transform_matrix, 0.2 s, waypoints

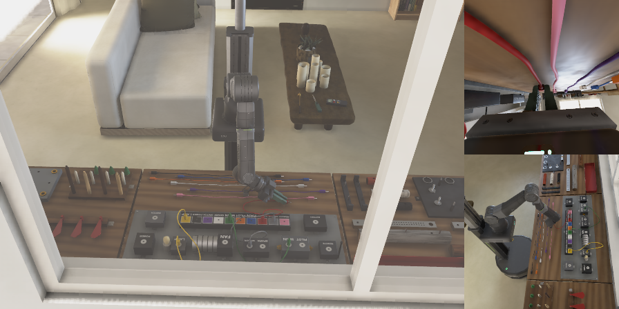R 551 206 15, 10 82 -57, -99 12 0, 11. Base. Camera 1991 12 1422, -78 -2 -63, -3 100 0
matrix: -0.070 -0.992 0.102 0.551 -0.562 0.123 0.818 0.206 -0.824 0.000 -0.566 0.015; gripper: 0.011
base: 0.000 0.000 0.000

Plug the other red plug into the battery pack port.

matrix: -0.034 -0.999 0.035 0.554 -0.653 0.049 0.756 0.208 -0.756 0.003 -0.654 0.056; gripper: 0.000
